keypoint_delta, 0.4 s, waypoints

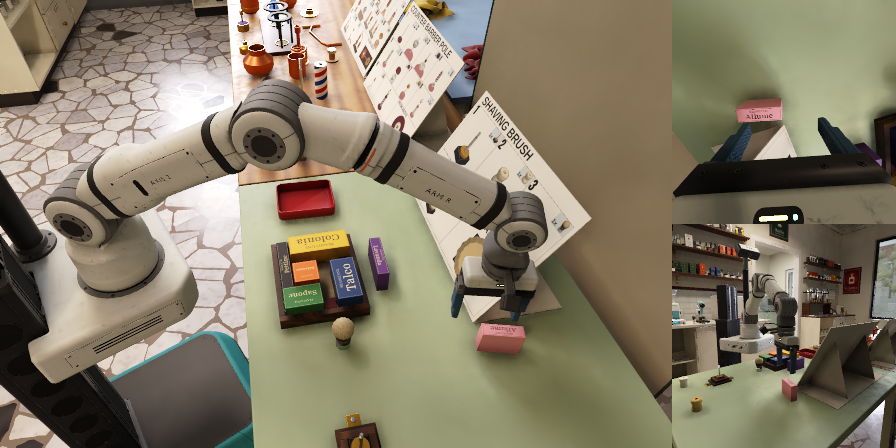R 258 701 479, 0 100 0, -100 0 7, 94. Base. Camera 1565, -1 71 71, 100 1 0

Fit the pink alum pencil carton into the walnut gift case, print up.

R540511490502499497503501502 B500500500
